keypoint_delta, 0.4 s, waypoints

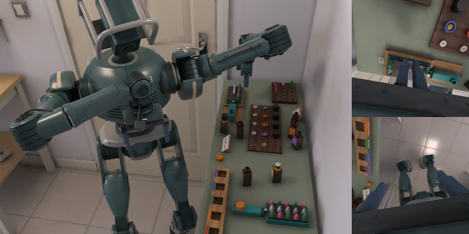R -141 710 799, 0 100 0, -97 0 -23, 110. L 253 864 1328, 1 100 1, -20 1 -98, 10. Base. Camera 952, -5 61 79, 100 7 0

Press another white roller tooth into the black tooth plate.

R500500500 L447504484500500507498500498 B500500500
